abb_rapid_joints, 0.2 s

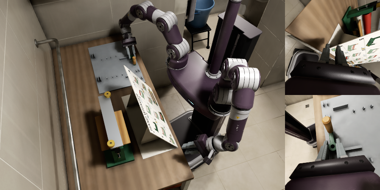R joints 77 35 43 62 -160 -81 -161, 203 -483 31, 19 67 -72, 96 -28 -1, 25. L joints 51 -2 46 115 -112 -54 -89, 343 272 109, 53 -53 -66, 12 -72 68, 22. Torso joints 625. Base. Camera 745 583 1170, -30 -52 -80, -85 53 -3
T_ROB_R: MoveAbsJ [77.1,34.9,42.7,62.4,-160.4,-80.5,-160.8], vmax, fine, tool0;
T_ROB_R: g_MoveTo 25.3;
T_ROB_L: MoveAbsJ [50.9,-2.0,46.1,114.9,-112.2,-53.8,-89.1], vmax, fine, tool0;
T_ROB_L: g_MoveTo 21.5;
Set_torso [625.4];
Set_base [0.0,0.0,0.0];

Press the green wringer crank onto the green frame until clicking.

T_ROB_R: MoveAbsJ [77.2,34.6,42.7,62.6,-160.5,-80.7,-160.7], vmax, fine, tool0;
T_ROB_R: g_MoveTo 13.9;
Set_base [0.0,0.1,0.0];
